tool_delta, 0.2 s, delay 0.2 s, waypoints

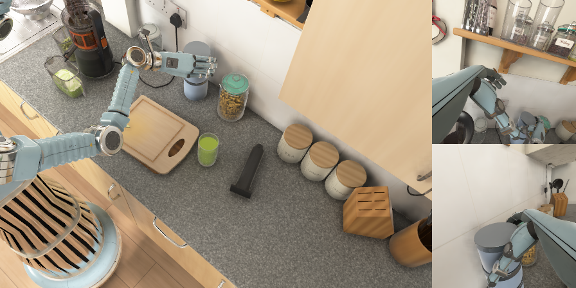R -7 977 909, 26 66 70, 96 -11 -25, 108, tips 16 19 125, 24 157 126, 7 156 127, -12 154 122, -28 158 101. L -315 666 962, 66 58 -49, -61 3 -79, 108, tips 16 -23 126, 25 -155 127, 7 -155 127, -11 -156 122, -28 -156 103. Camera 2094, 6 87 49, 100 -7 0

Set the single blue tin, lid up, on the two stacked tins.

R482502452500500500499t500503501i500500500m500500500r500502500l500498502 L500500501
